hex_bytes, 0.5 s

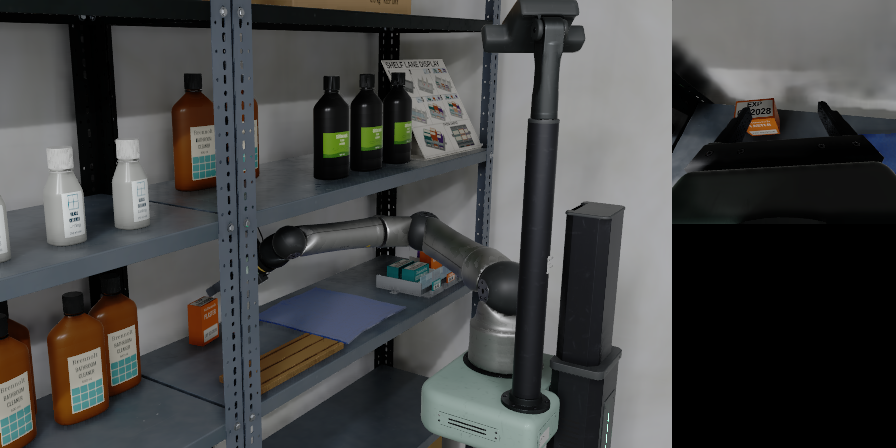R -272 566 1731, -74 57 35, 42 -1 91, 96. Base. Camera 1554, 0 23 97, 100 0 0

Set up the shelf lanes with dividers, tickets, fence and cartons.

86958D8EF82481A7F8207800800800
